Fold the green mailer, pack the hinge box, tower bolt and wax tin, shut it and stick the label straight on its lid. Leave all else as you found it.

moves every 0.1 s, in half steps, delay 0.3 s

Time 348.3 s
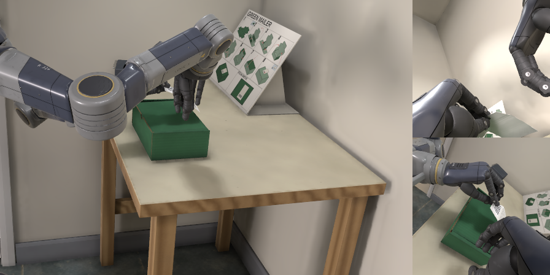C524 R494609539500600500471500596031t515524625i521570626m504570626r488570621l473572609e458580459 L480605571581531549476595479000t515458624i522450626m504446625r488453620l473451609e388640601

hold
L498500501503500501500
L496502500505498502500
L495506498510498503500
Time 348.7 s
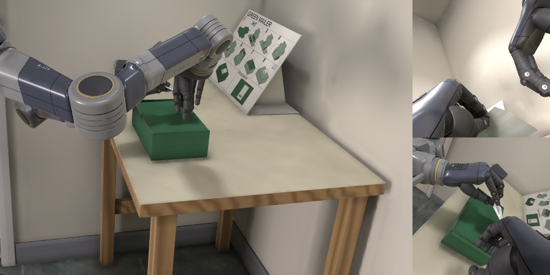C524 R494609539500600500471500596031t515524625i521570626m504570626r488570621l473572609e458580459 L480605572581532549476595479000t515457624i519447626m504446625r488453621l473451609e388640601

L495506498512496502500
L493506499512496504500
L493506499510496504500
L494506500508496503500
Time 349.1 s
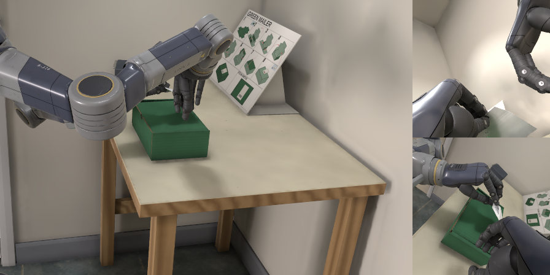C524 R494609539500600500471500596031t515524625i521570626m504570626r488570621l473572609e458580459 L480606571580530552475595484000t515457624i519447626m504446625r488453621l473451609e387640601

L496504500507498501500
Lt505483493i500515495r500501500
hold
hold
